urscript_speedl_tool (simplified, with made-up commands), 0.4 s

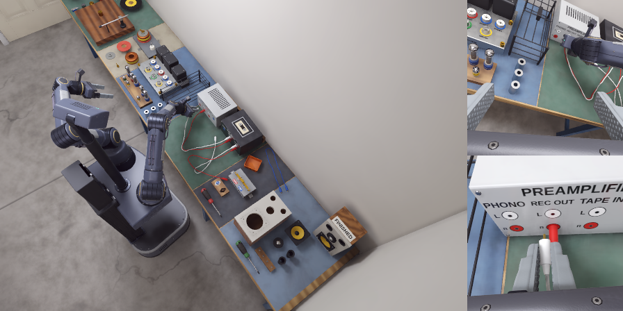R -174 1696 1178, 57 68 45, 62 0 -78, 12. L -628 1391 1066, 72 61 35, 62 -31 -73, 110. Base. Camera 1779, 4 89 45, 100 -4 0

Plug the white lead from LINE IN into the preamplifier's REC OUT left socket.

right: speedl(in_tool([0.011, 0.021, 0.012, -0.08, -0.01, 0.07]), a=5)
right: rq_move(254)
left: speedl(in_tool([0.000, 0.000, 0.000, 0.00, 0.00, 0.00]), a=5)
left: rq_move(0)
set_base([0.000, 0.000, 0.000])
